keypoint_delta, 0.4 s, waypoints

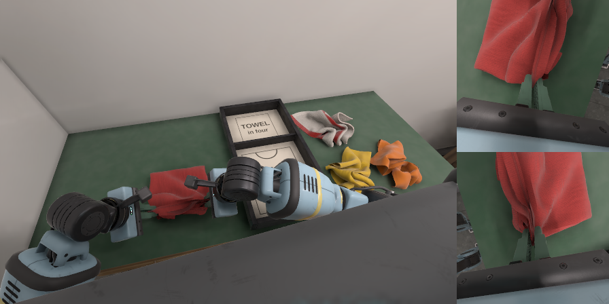R -55 547 252, -40 90 19, -15 -27 95, 8. L -209 547 220, 27 88 39, 26 33 -91, 6. Base. Head -15 52. Camera 1397, 0 79 61, 100 0 0

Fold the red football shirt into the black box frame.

R501463518497495529499493519 L508464518485497521483487527 B500500500
